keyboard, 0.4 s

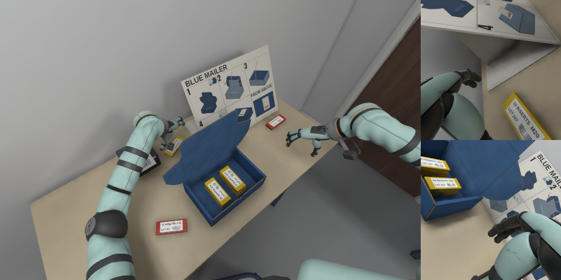R 293 542 367, 0 100 0, -85 0 53, 68, tips 13 -1 105, 18 79 106, 3 79 105. L -153 625 479, -14 99 7, -48 0 -88, 81, tips 13 31 89, 18 -110 90, 4 -110 91. Base. Camera 695, -1 80 60, 100 1 0

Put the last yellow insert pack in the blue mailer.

L> f34 thumb 0 -5 4 index 0 6 6 middle 0 7 6
